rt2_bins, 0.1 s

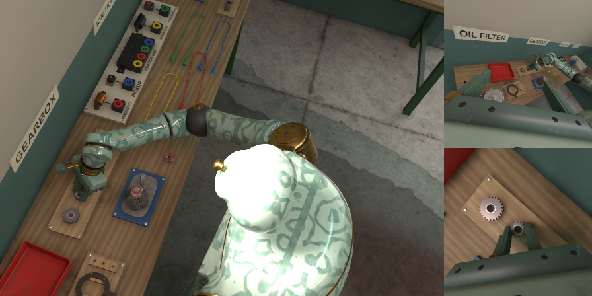R 561 -32 23, 18 32 -93, 88 -47 1, 28. L 295 353 372, 73 -49 -47, -44 -87 24, 110. Base. Camera 94 458 1378, 10 -52 -85, -91 -40 14

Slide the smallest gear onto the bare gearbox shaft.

0 127 128 134 128 128 128 254 128 128 128 128 128 128 0 128 128 128
